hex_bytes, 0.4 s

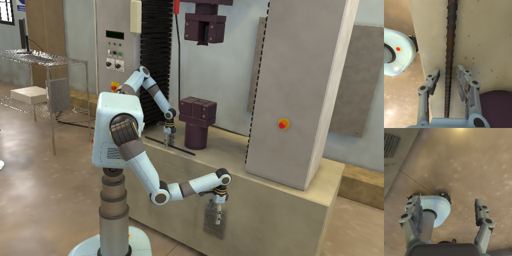R 182 980 1364, -11 99 -2, 23 0 -97, 104. L -98 893 2024, 0 100 0, 57 0 82, 38. Camera 1622, 3 35 94, 100 -7 0

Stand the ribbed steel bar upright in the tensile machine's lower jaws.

8017FF8008008008000017F47F78098177E6801FFF
